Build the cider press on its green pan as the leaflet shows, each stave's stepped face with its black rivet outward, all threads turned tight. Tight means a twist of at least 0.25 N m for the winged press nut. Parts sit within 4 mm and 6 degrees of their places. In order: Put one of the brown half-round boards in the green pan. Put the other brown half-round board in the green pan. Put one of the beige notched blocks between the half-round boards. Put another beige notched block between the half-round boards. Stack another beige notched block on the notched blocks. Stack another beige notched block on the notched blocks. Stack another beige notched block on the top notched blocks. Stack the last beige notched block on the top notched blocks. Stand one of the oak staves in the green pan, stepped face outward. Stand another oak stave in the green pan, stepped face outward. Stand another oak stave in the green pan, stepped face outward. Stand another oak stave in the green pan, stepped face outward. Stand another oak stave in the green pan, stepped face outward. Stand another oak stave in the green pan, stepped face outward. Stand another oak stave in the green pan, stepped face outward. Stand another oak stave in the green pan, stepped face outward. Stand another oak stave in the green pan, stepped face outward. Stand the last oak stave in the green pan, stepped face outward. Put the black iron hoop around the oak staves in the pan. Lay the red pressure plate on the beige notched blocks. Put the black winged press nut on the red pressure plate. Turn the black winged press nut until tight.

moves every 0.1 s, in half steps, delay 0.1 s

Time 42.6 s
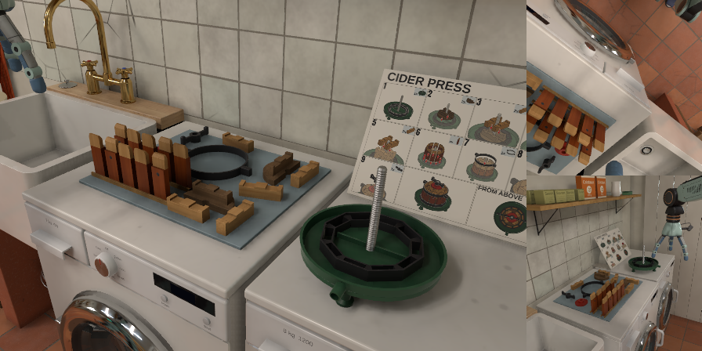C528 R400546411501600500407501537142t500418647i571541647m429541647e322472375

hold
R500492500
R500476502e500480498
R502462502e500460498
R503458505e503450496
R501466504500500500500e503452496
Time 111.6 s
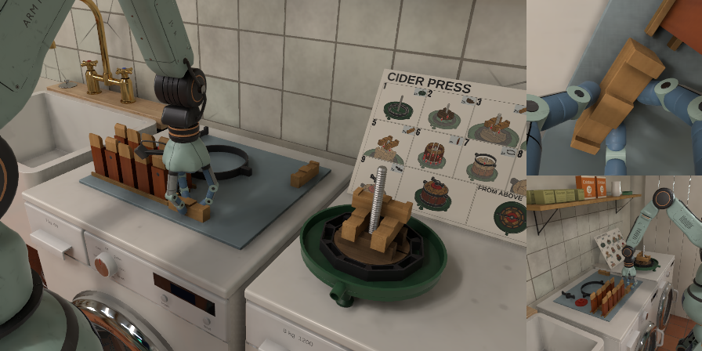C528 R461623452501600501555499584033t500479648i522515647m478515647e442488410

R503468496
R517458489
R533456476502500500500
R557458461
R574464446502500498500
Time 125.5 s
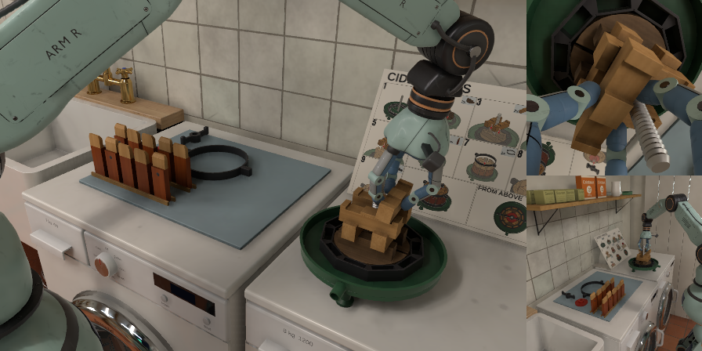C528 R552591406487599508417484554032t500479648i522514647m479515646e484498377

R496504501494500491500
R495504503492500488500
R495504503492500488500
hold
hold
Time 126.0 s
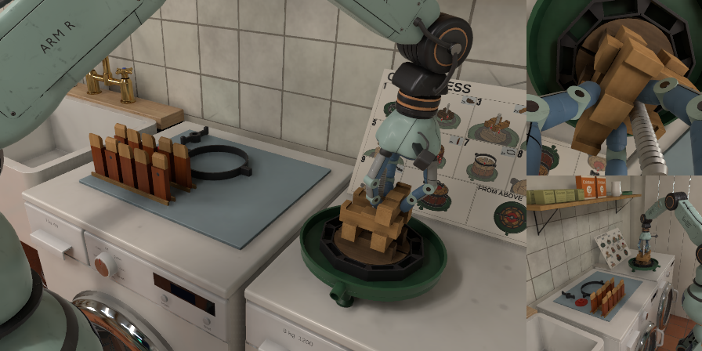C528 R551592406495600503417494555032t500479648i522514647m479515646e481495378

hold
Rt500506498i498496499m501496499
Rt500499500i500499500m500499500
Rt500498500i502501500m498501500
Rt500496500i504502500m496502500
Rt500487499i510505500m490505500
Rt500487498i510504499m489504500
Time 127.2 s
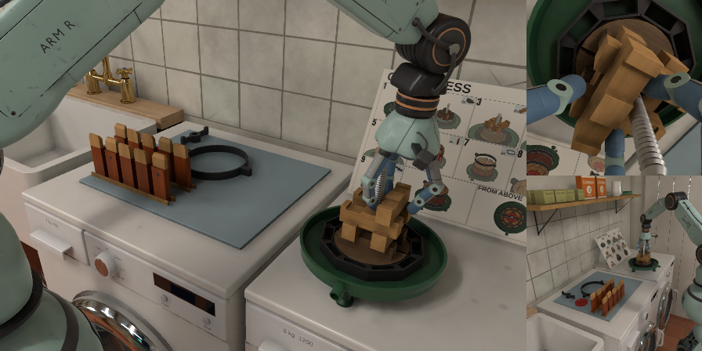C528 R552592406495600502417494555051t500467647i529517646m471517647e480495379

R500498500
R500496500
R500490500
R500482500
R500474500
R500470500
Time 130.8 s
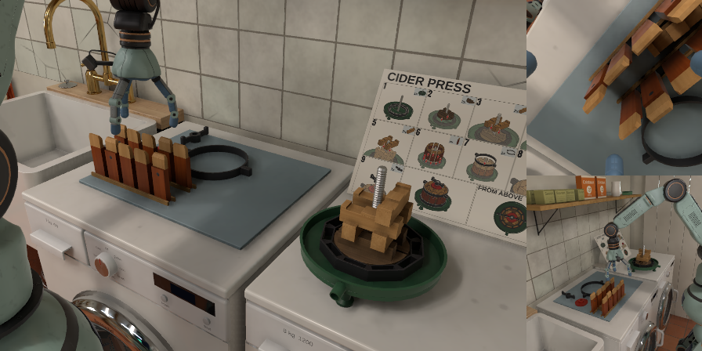C528 R433585472495599491536510593127t500428646i562536647m438536647e425480406

R433532537498522500500
R463538521500512500500
R486540509500506500500
R498526502
hold
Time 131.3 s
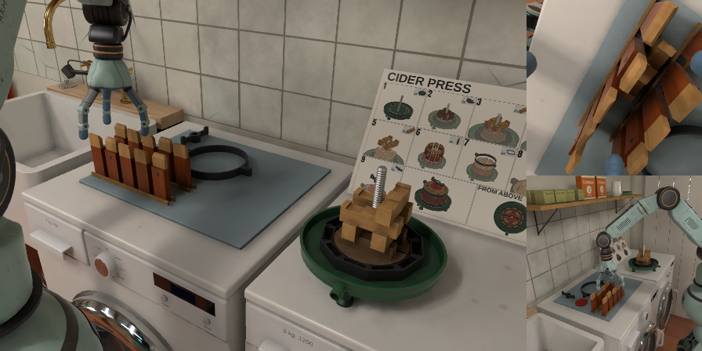C528 R415594482494599490555512583127t500428646i562536647m438536647e419487415

hold
hold
R499516504
R497536505502500500500
R497550504
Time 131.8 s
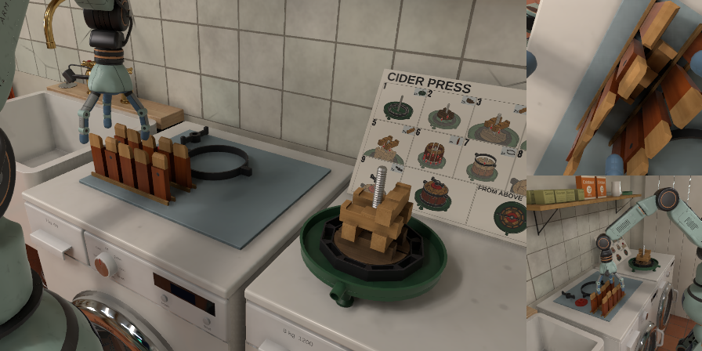C528 R415596483494599490555512583127t500428646i562536647m438536647e419488416

R500556500
R500558500
R500558500
R500554500
R500548500
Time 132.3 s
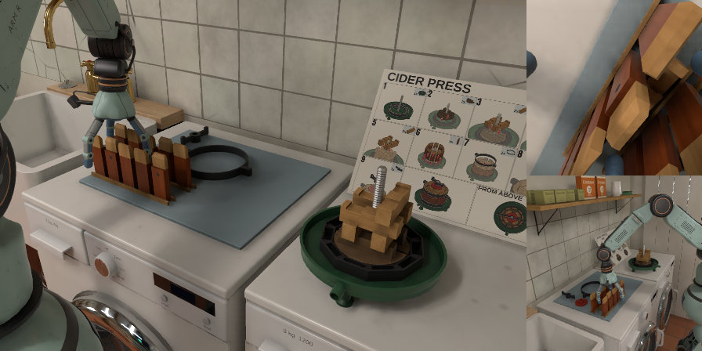C528 R415612483494599490555511583127t500428646i562536647m438536647e419495423

R500538500
R500528500
R500516500
hold
hold
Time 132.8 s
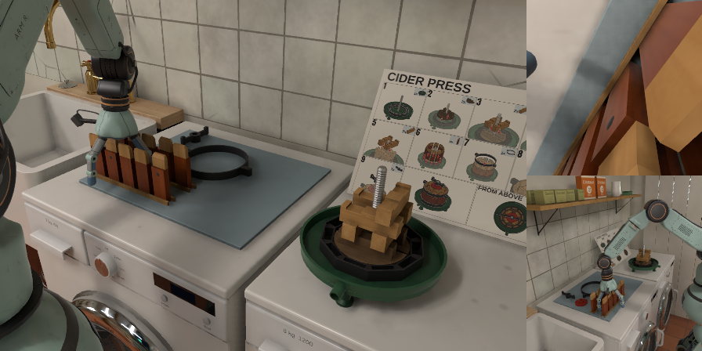C528 R415621483494599491555511583127t500428646i562536647m438536647e419500426

hold
Ri492496502m507496502
hold
Rt500501500m507495501
Ri493496501m507495501
Ri492496501m508496501
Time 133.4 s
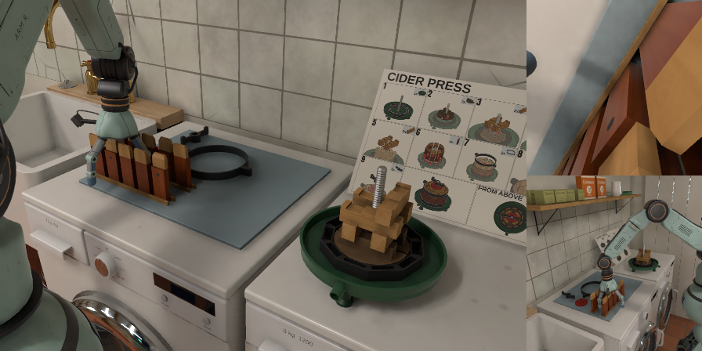C528 R415621483494599491555511583119t500428646i556532648m444532648e419500426

Rm508497501
Rm508498501
hold
hold
R500490500i493499501
R500480500
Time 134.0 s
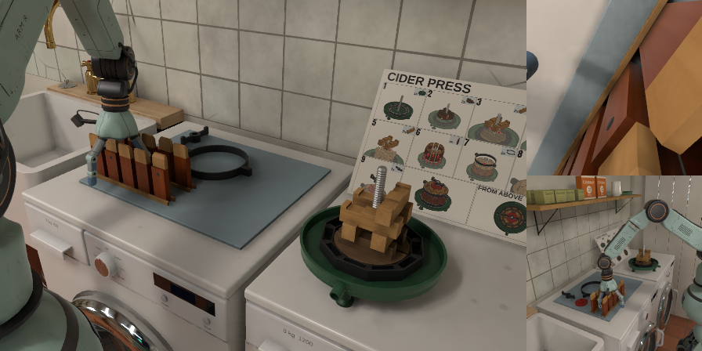C528 R415621483494599491555511583115t500429646i555530649m445530649e419500426

R500470500
R500460500
R500446500
R498436500
R498428502
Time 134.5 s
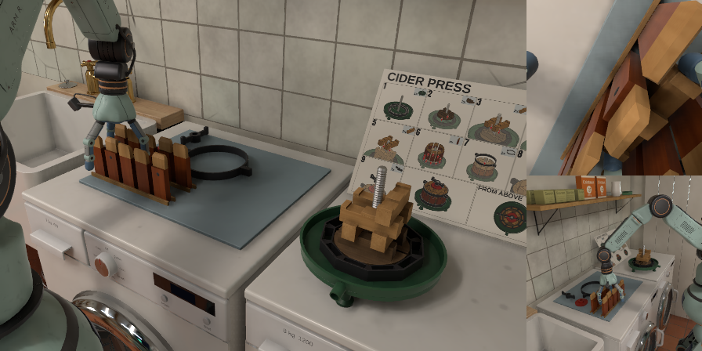C528 R415610483494599491555511583115t500429646i556530649m445530649e419495422

R500422502
R500420502
R502424498
R518434491498506500500
R539448481498516498500
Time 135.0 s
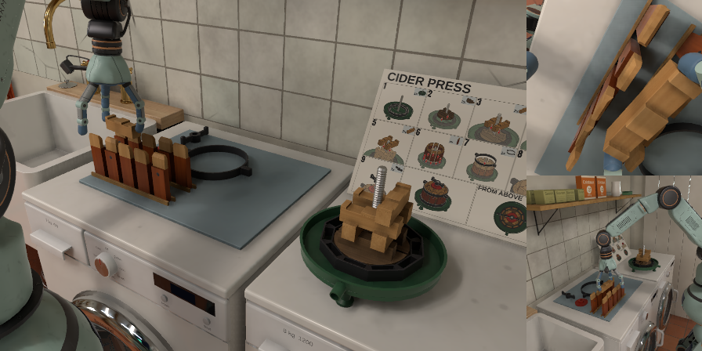C528 R415589483494599491556511582115t500429646i556530649m445530649e419486414

R566470465499528496500
R594488450499538496500
R605498444499542494500
R605500444500544492500
R606500442499544494500
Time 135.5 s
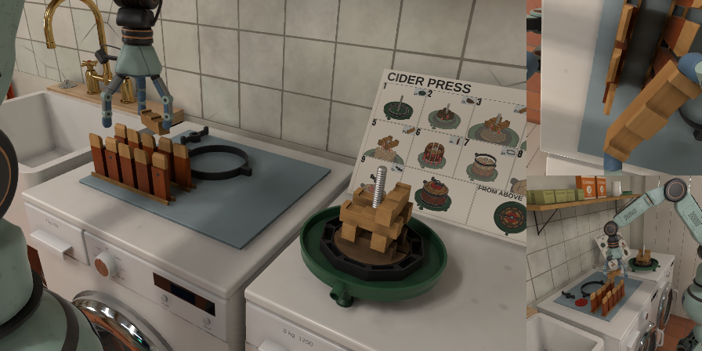C528 R437584471495600492579509561115t500429646i556530649m445530649e426479404

R606500442499544494500
R608498443500544492500
R605498446502544492500
R605500444501544494500
R605500444499544494500
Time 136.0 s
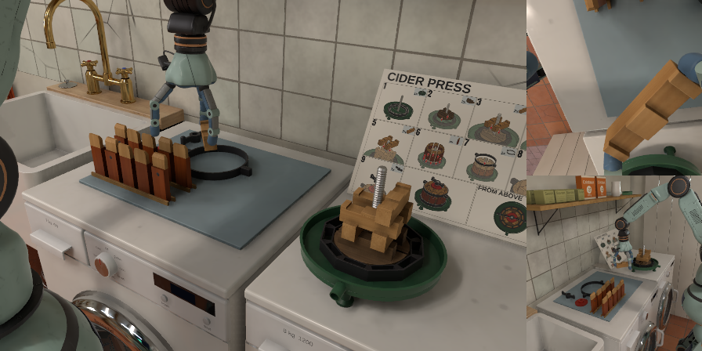C528 R467583455497600495597504523115t500429646i556530649m445530649e435475394

R608500443499544494500
R605500444501544494500
R605500444501544494500
R605498444501542494500
R608500443501540494500
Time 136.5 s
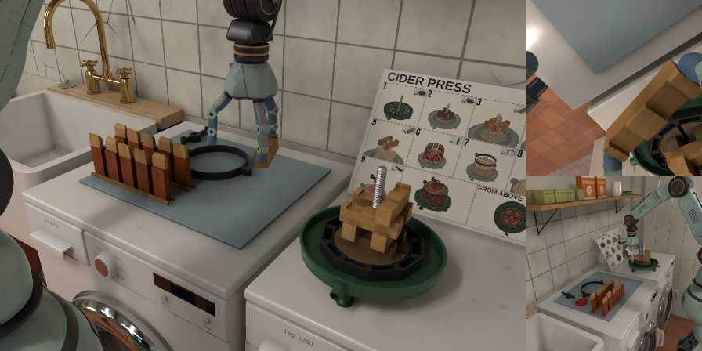C528 R493583441499600497599501485115t500429646i556530649m445530649e445475388

R606504442501536494500
R600508443501530496500
R595508446501522496500
R583510452501514496500
R570512457500508498500
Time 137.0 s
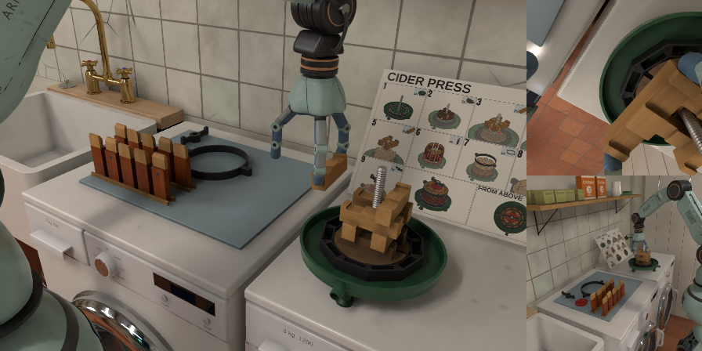C528 R523585424501600498589498454115t500429646i556530649m445530649e458479384

R554510466
R537508477
R519504488
hold
R500500502
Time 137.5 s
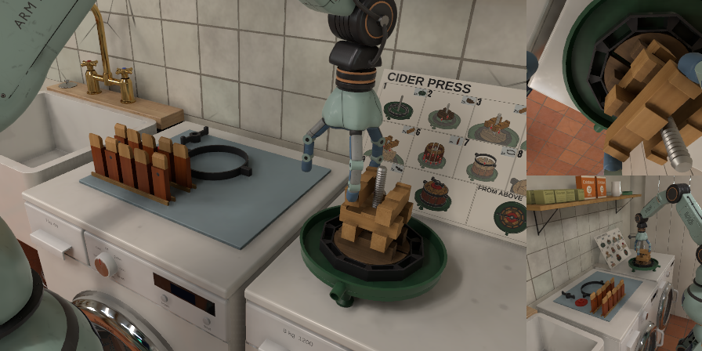C528 R534587417501600498588498452115t500429646i556530649m445530649e466483382

R500500502
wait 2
R500502500
R500504500
R502506500
R502506500
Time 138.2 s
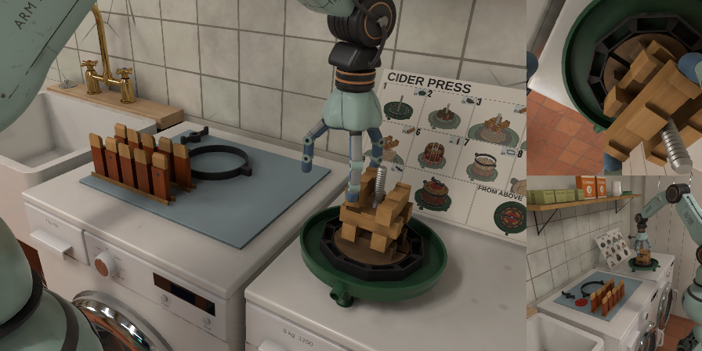C528 R534587417502600498588498452115t500429646i556530649m445530649e466484383

R500506500
R498508500
R498510500
R500508502
R500506500502500502500
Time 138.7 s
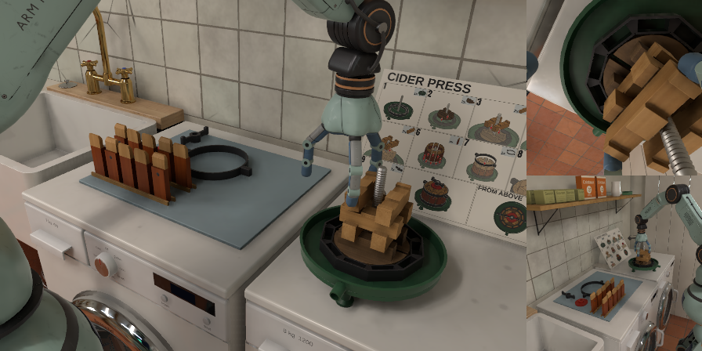C528 R534589417502600498588498452115t500429646i556530649m445530649e467484383

R502504498505500505500
R503502496506500509500
R505500497506500511500
R504500499506500509500
hold
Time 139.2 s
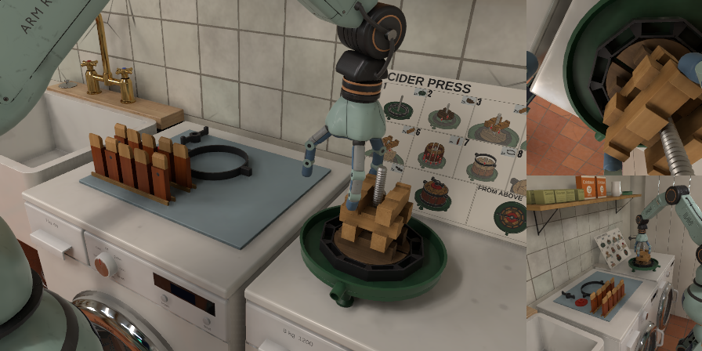C528 R534590417496600502588505452115t500429646i556530649m445530649e469486382

hold
Ri495499501m505499501
Ri498500500m502500500
Rt500499500i501500500m499500500
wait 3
R500498500
R500492500
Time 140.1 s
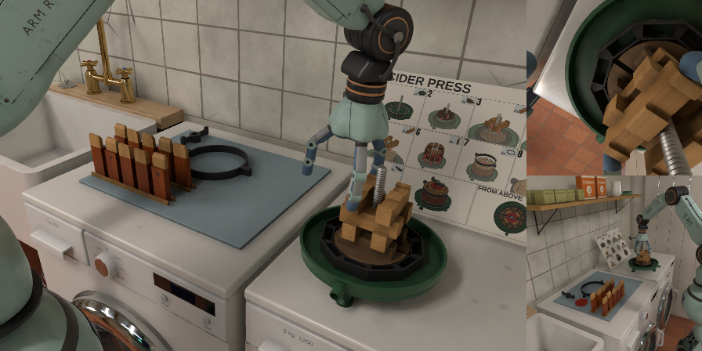C528 R535590417494600504588507452118t500428646i557531649m444530649e470487382

R500486500
R500478500
R500472500
R500468500
R500470500i500502499m499502499
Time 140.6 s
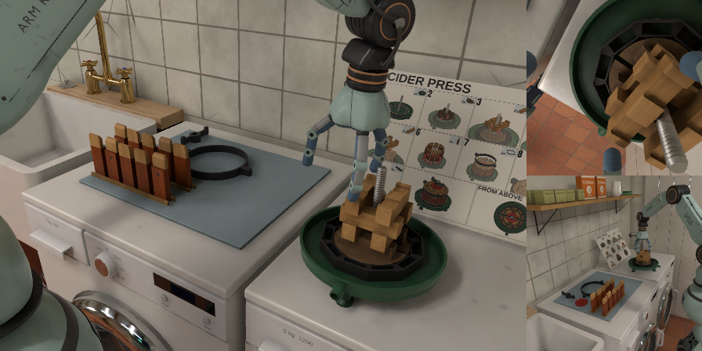C528 R534585417494600504588507452118t500428646i557530649m444530649e469485381

R500482500t500501500i502503498m498503498
Rt500502500m497504498
Ri503503499m497503499
hold
R498500502500498500500t500509501i495498500m505498500
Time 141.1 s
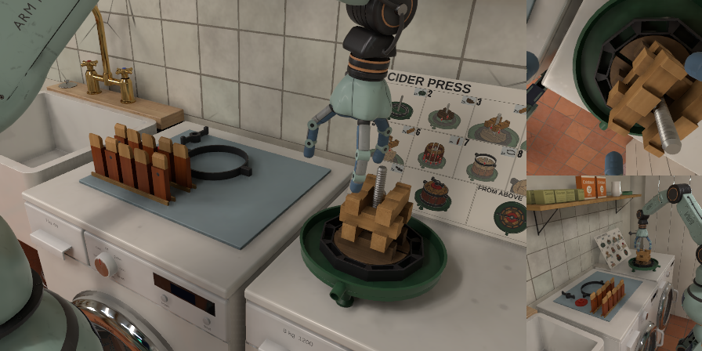C528 R534582417494600504588507452122t500430646i559534647m441534647e467484381

R480504510500490500500t500515501i491495500m510495500
R459506522500480500500t500513500i491495500
R438508534500472498500i491494500m509494500
R422510541500464498500t500503500i490494500m509494500
R410510549500458498500t500502500i490494500m510494500
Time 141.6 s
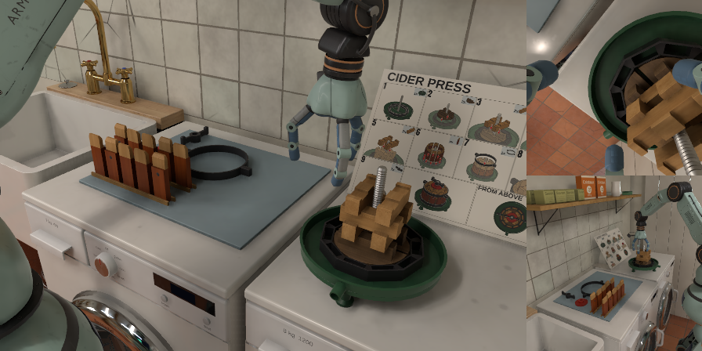C528 R524583422494600503595506468096t500444647i549528647m452528647e463481382

R401514555500452500500t500505500i490494500m510494500
R394514558500450500500t500507500i490494500m510494500
R394514558500450500500t500509500i489494500m511494500
R395514556500450500500t500511500i489494500m511494500
R393514555500450500500t500512500i489494500m511494500
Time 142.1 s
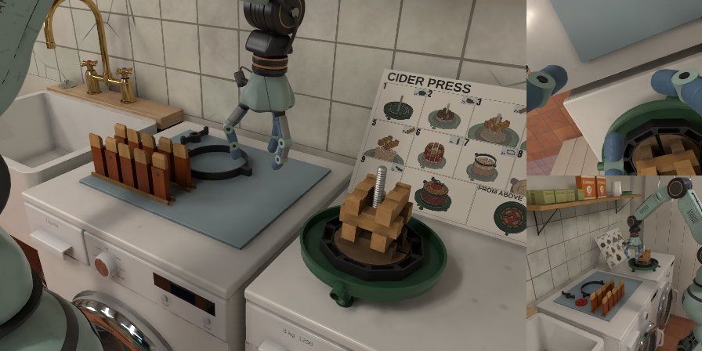C528 R496587438495600499599505514068t500453647i534519647m466519647e450476387

R392514557500450502500t500512500i489494500m511494500
R394514558500450502500t500512500i495497500m505497500
R397516556500450502500t500513500i495497500m505497500
R398516557502450502500t500504500i497498499m503498499
R403514554502454502500t500503498i491495497m509495497
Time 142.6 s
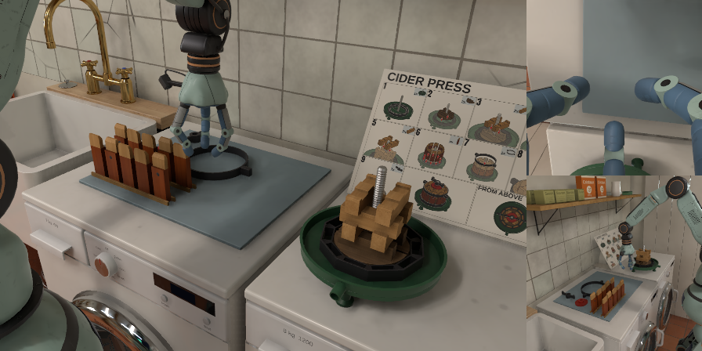C528 R467591454496600496581505558038t500471647i523513647m477513647e439476394

R415512546500460502500t500505500i498499500m502499500
R431510537499468504500t500506499i496498499m504498499
R445508530499474504500t500508498i494496497m506496497
R461506523502482502500t500501500i501501500m498501500
R472504515502488500500i503502501m497502501
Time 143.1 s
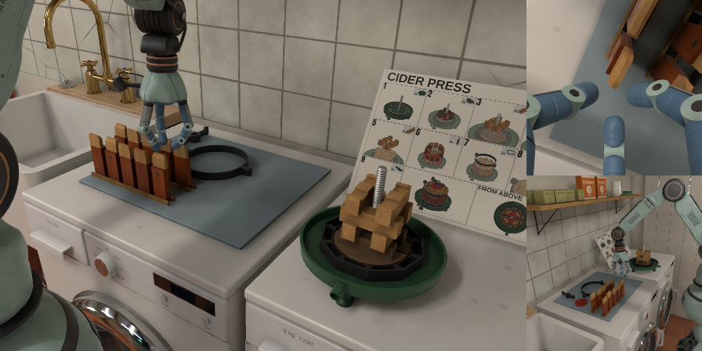C528 R447594465496600494558507581022t500478645i516509644m485509644e432479402

R486502507500494500500
hold
hold
R500518498
R500536498500498500500
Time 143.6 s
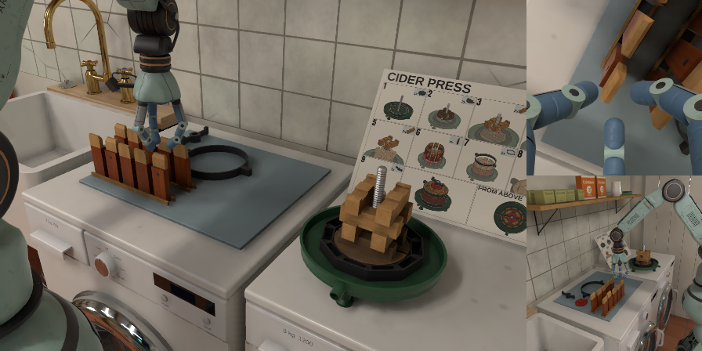C528 R445595466496600495555506584030t500477646i520512646m480511646e430479404

R500540498
R500534498
R500520498
hold
hold
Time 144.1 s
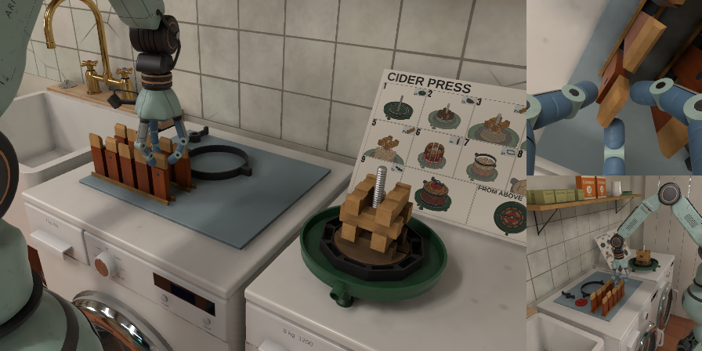C528 R445603466497600494554507584030t500477646i520512646m480511646e431483408

Rt500504501i497498500m503498500
Ri497498501m503498501
Rt500505501
Rt500505500i497498500m503498500
Rt500505500i496498500m504498500
Rt500506499
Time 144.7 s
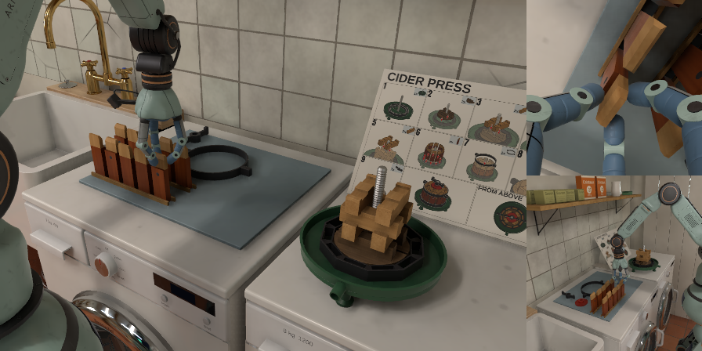C528 R445603466497600494554507584021t500483647i516509647m484509647e431483408

Rt500507499
Rt500507498
Rt500506499i498498499m502498499
Rt500507498i497496498m503496498
Rt500507498i496494497m503494497
Rt500508497i496492497m503493497
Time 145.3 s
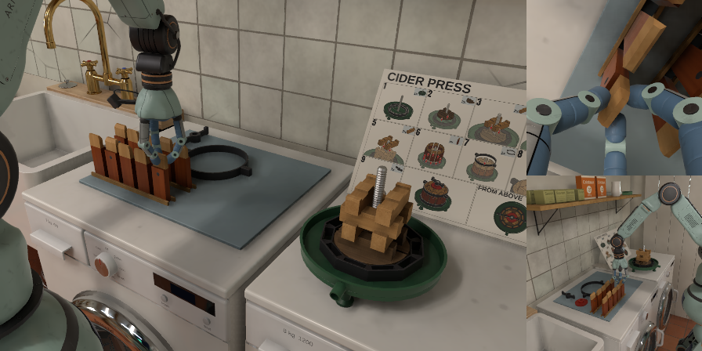C528 R445603466497600494554507584014t500488648i514510647m486509647e431483407

R500498500i496491497m503492497
R500484500m503492497
R502470498
R515464489500504500500
R532464476500508500500
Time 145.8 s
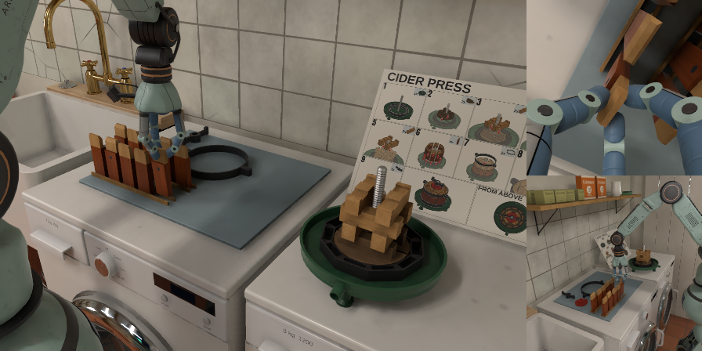C528 R445599465497600495554506584014t500488648i514508647m486508647e431481406

R557472459500512500500
R577480442500516502500
R589484433500520502500
R594484430498520500500
R596486430498520500500
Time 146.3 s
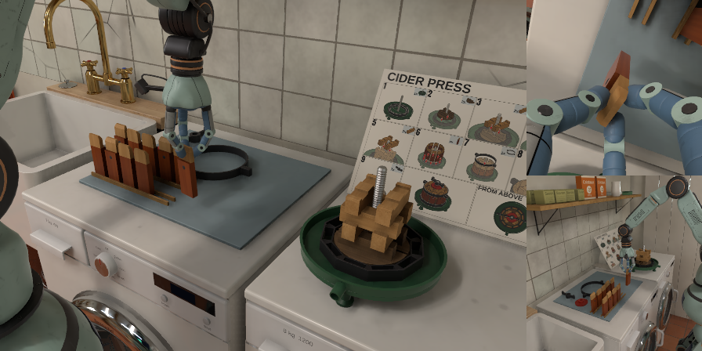C528 R464592451495600496566507575014t500488648i513508647m486508647e436476395

R594486431498520502500
R594486430498520502500
R597484428498520500500
R594484430498520500500
R596484430498522500500
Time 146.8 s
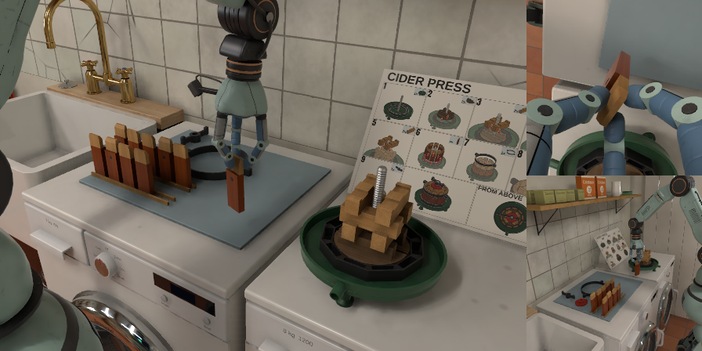C528 R490588431492600496579509561013t500488648i513508647m486508647e445474386

R596486430498520500500
R596486430498520500500
R591486433498520502500
R589486435498518502500
R577490442498516500500
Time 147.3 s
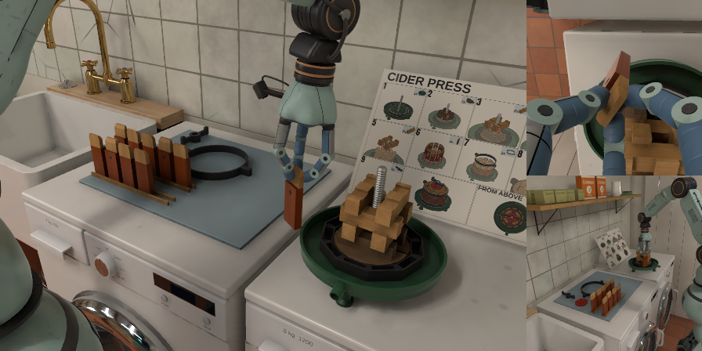C528 R515584412490599497589511545013t500488648i513508647m486508647e456476379

R565492452498514500500
R543508468498510500500
R524522482
R512518492
R502506498
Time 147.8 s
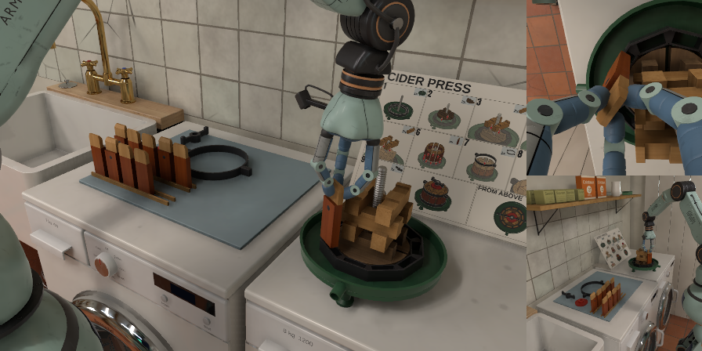C528 R528585402489599497592511536013t500488648i513508647m486508647e465481376

hold
hold
hold
R502502500500502498500
R502502500503502496500
R502502500503500496500
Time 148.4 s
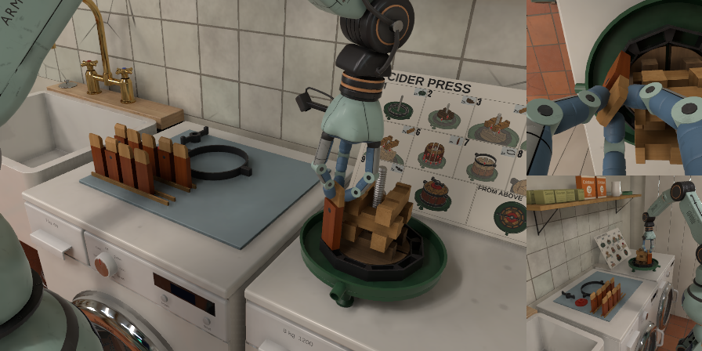C528 R529586402490599497593511536013t500488648i513508647m487508646e466481376

R502502500503500496500
R502506500
R500510500
R500512500
R500500500
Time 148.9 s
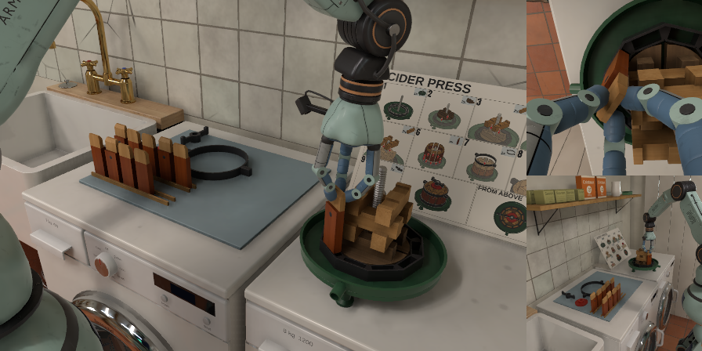C528 R529587402492600499593507536011t500487649i511507646m488507645e465480376

hold
R500498500
hold
hold
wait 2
R500500498503502496500
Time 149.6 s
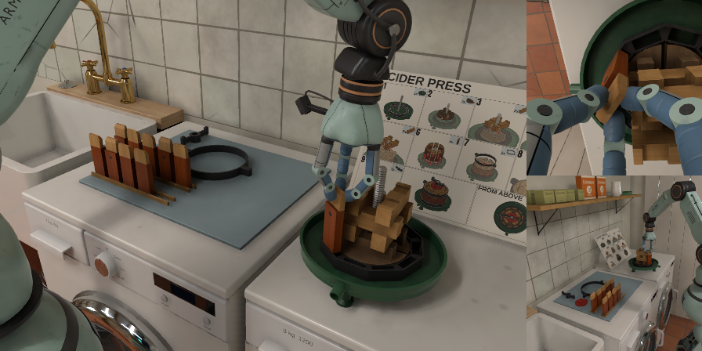C528 R529587402492600499593508536011t500487649i511507646m489507645e465480376

R500500498503502495500
R500502498
R500504500
R502508500
R502514500
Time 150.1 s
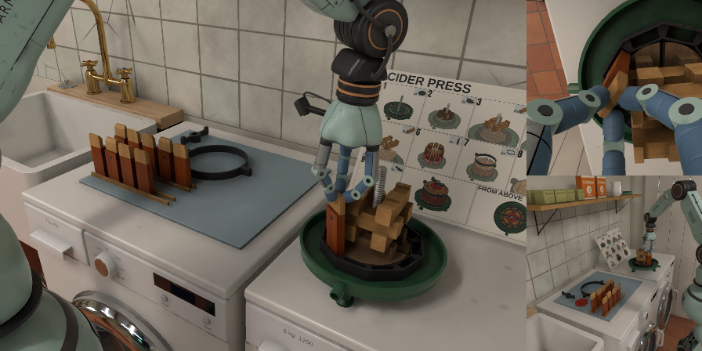C528 R529587402495600500593505535009t500488648i511506646m489506645e464480376

R500500500
Rt500506497i505503502m497502502
Ri506504502m496503502
R500500500m495503503
Rt500505498i506501502m494501502
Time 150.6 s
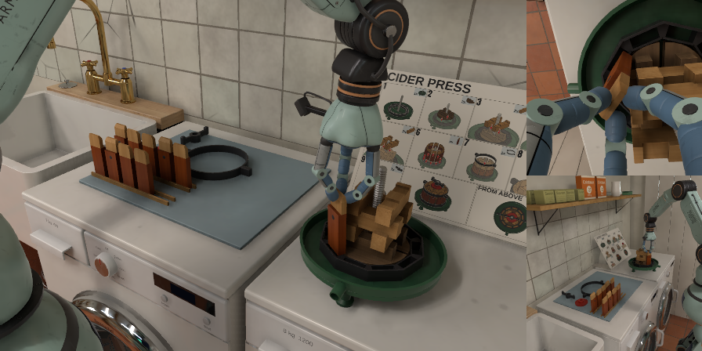C528 R529587402495600500593505535012t500489647i513509647m488509646e464480376

Ri504498501m496498501
Ri501495500m498495500
R500496500501498504500
R500492500501498506500
R500492500499498506500i495497498m504498498
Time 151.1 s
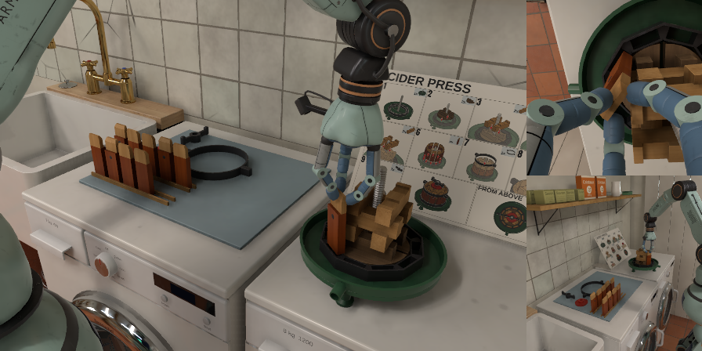C528 R529586402493600500593507536016t500490647i517509648m483509648e465480375

R500494500499498506500t500505498i493496497m506497497
R500500500m507497497
R500506500i493495497m507495497
R500510500i495495497m505494497
R500510500t500506497i497494497m503493497
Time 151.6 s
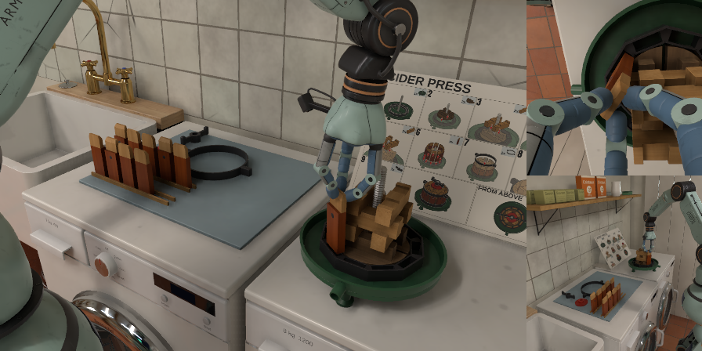C528 R529586402490599500592510537010t500490647i512509647m489509646e466481376

R500510500
R500512500
R500500500i504500502m495500502
Ri506500503m493500503
R502500500i508499503m491499503
